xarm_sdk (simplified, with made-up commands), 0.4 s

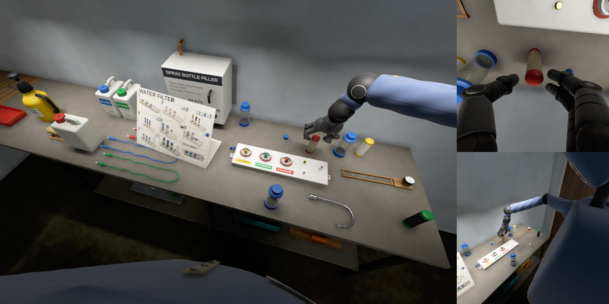R 853 -216 119, 36 1 -93, -2 100 0, 53, tips 0 -39 177, 15 37 178, -15 37 178. Base. Camera 130 14 827, 58 17 -80, 28 -96 -1
arm.set_servo_cartesian([852.9, -215.7, 119.0, 179.9, 20.9, -178.8])
arm.set_gripper_position(297)
arm.move_thumb(0.0, -38.7, 176.6)
arm.move_index(15.2, 37.0, 178.0)
arm.move_middle(-15.2, 37.1, 178.0)
base.move(0.0, 0.0, 0.0)

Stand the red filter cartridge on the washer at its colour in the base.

arm.set_servo_cartesian([852.5, -216.1, 97.0, 179.8, 21.0, -178.8])
arm.set_gripper_position(299)
arm.move_thumb(0.0, -38.5, 176.3)
arm.move_index(15.2, 37.4, 178.0)
arm.move_middle(-15.2, 37.5, 178.1)
